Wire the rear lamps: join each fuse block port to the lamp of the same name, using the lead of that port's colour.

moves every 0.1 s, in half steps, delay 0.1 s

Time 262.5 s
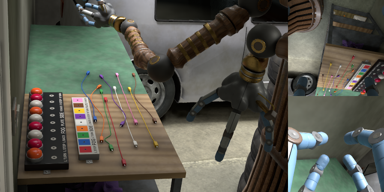C525 R437632792417482552552506585048t500466679i534500678m500534678r466500678e532657660 L571643512491598519465515407195t500610679i610500679m500390679r390500679e670571451

R498438507511488504500e504514542
R499440502511486504500e507514546
R498442499511484502500e509516547
R499446494510484500500e510516549
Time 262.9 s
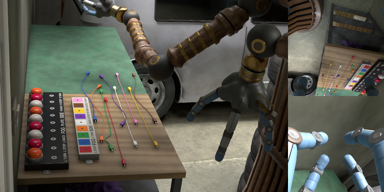C525 R436619793413477543544500590048t500466679i534500678m500534678r466500678e533660669 L571643512491598519465515407195t500610679i610500679m500390679r390500679e670571451

R498450490510484500500e512516551
R497454486512482497500e515516552
R498462482511482495500e517518554
R499468478511480493500e519518553
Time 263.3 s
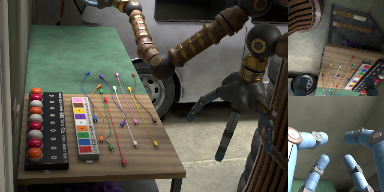C525 R435608789407476530532492594048t500466679i534500678m500534678r466500678e536664680 L571643512491598519465515407195t500610679i610500679m500390679r390500679e670571451

R497476472510480489500e521516553
R498484467507480488500e522516550
R500494465507480488500e526518549
R502500465507480486500e527518551
